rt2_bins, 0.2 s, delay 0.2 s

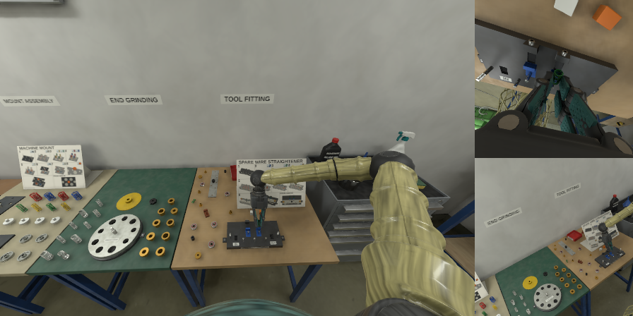R 554 -271 957, -43 11 -89, -26 -97 0, 15. Base. Head -17 36. Camera 134 -27 1700, 78 -24 -58, -29 -96 0

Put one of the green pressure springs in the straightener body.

0 128 128 127 128 128 128 238 128 128 128 128 128
